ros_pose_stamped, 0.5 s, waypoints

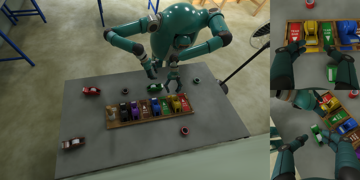R 373 -283 171, 28 52 -81, 87 -50 -3, 36, tips 0 -27 145, 12 26 146, -12 26 147. L 483 -165 93, 65 -5 -76, -9 -100 0, 48, tips 0 33 145, 12 -32 147, -12 -32 146. Base. Camera 872 -544 879, -49 12 -87, 18 98 3
right_pose: {position: {x: 0.3726, y: -0.2830, z: 0.1711}, orientation: {x: -0.824, y: -0.473, z: -0.263, w: 0.166}}
right_gripper: {position: 0.0364}
right_thumb: {thumb_x: 0.0000, thumb_y: -0.0274, thumb_z: 0.1449}
right_index: {index_x: 0.0115, index_y: 0.0259, index_z: 0.1463}
right_middle: {middle_x: -0.0115, middle_y: 0.0263, middle_z: 0.1470}
left_pose: {position: {x: 0.4833, y: -0.1647, z: 0.0929}, orientation: {x: 0.936, y: -0.041, z: 0.348, w: 0.014}}
left_gripper: {position: 0.0480}
left_thumb: {thumb_x: 0.0000, thumb_y: 0.0327, thumb_z: 0.1449}
left_index: {index_x: 0.0115, index_y: -0.0324, index_z: 0.1467}
left_middle: {middle_x: -0.0115, middle_y: -0.0324, middle_z: 0.1465}
base: {forward: 0.0000, left: 0.0000, turn_left: 0.000}

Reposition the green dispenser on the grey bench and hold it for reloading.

right_pose: {position: {x: 0.3494, y: -0.3290, z: 0.1706}, orientation: {x: -0.852, y: -0.449, z: -0.238, w: 0.127}}
right_gripper: {position: 0.0359}
right_thumb: {thumb_x: 0.0000, thumb_y: -0.0275, thumb_z: 0.1449}
right_index: {index_x: 0.0115, index_y: 0.0260, index_z: 0.1463}
right_middle: {middle_x: -0.0115, middle_y: 0.0266, middle_z: 0.1472}
left_pose: {position: {x: 0.4628, y: -0.2202, z: 0.1252}, orientation: {x: 0.903, y: -0.335, z: 0.245, w: 0.112}}
left_gripper: {position: 0.0615}
left_thumb: {thumb_x: 0.0000, thumb_y: 0.0399, thumb_z: 0.1449}
left_index: {index_x: 0.0115, index_y: -0.0388, index_z: 0.1467}
left_middle: {middle_x: -0.0115, middle_y: -0.0388, middle_z: 0.1465}
